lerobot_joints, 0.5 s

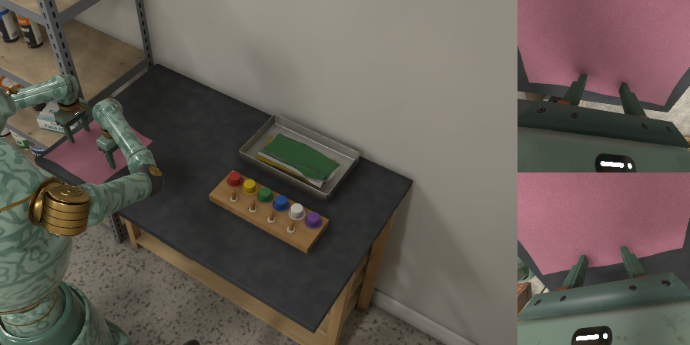R joints 66 8 -65 82 99 -128 27, 496 -16 18, 0 -1 -100, 99 -15 0, 60. L joints 64 31 -60 89 102 -122 -9, 528 183 17, -1 -1 -100, -99 16 1, 60. Torso joints 288. Base. Camera -451 -1024 1413, 59 30 -75, 46 -89 0
{"right_j1.pos": 65.7, "right_j2.pos": 8.0, "right_j3.pos": -65.1, "right_j4.pos": 82.3, "right_j5.pos": 99.1, "right_j6.pos": -127.9, "right_j7.pos": 27.3, "right_grip.pos": 54, "left_j1.pos": 64.4, "left_j2.pos": 30.9, "left_j3.pos": -59.8, "left_j4.pos": 88.7, "left_j5.pos": 102.5, "left_j6.pos": -121.8, "left_j7.pos": -9.4, "left_grip.pos": 54, "t1.pos": 288.3, "forward.pos": 0.0, "left.pos": 0.0, "turn_left.pos": 0.0}

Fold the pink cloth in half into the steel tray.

{"right_j1.pos": 65.0, "right_j2.pos": 7.6, "right_j3.pos": -64.9, "right_j4.pos": 81.0, "right_j5.pos": 97.3, "right_j6.pos": -126.6, "right_j7.pos": 25.4, "right_grip.pos": 54, "left_j1.pos": 63.7, "left_j2.pos": 30.3, "left_j3.pos": -59.6, "left_j4.pos": 87.6, "left_j5.pos": 100.9, "left_j6.pos": -120.7, "left_j7.pos": -10.8, "left_grip.pos": 54, "t1.pos": 287.9, "forward.pos": -0.1, "left.pos": 0.1, "turn_left.pos": 0.0}
